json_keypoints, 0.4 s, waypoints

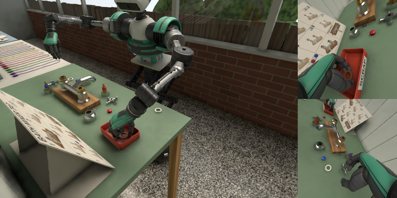R 524 -292 1001, -1 0 -100, 70 71 -1, 31, tips 15 23 124, 24 70 125, 6 70 125, -10 40 66, -21 39 60. L 643 414 869, 0 0 -100, -61 79 0, 25, tips 15 -24 124, 24 -63 125, 6 -65 126, -10 -43 56, -22 -42 51. Base. Camera 943 839 1380, -61 -56 -56, -66 75 -4
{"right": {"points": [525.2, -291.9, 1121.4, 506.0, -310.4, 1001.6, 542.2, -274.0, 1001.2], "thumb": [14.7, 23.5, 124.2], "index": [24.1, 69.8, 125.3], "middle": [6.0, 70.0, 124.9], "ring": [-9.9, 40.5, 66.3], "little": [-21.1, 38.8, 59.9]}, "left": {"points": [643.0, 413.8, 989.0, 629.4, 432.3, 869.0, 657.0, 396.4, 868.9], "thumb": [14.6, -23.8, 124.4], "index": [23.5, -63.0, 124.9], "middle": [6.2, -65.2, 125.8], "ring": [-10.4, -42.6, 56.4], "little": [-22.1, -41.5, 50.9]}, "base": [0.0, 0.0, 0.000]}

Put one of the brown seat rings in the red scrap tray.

{"right": {"points": [525.5, -291.9, 1121.2, 506.1, -310.5, 1001.4, 542.4, -274.0, 1001.0], "thumb": [14.9, 23.7, 124.2], "index": [24.2, 69.3, 125.3], "middle": [6.0, 69.2, 124.9], "ring": [-10.0, 40.7, 65.4], "little": [-20.8, 38.7, 60.0]}, "left": {"points": [642.6, 414.5, 988.3, 629.6, 432.0, 868.4, 655.8, 398.2, 868.3], "thumb": [14.6, -24.3, 124.4], "middle": [6.1, -65.1, 125.7], "ring": [-10.6, -42.8, 56.3], "little": [-21.8, -41.5, 50.7]}}
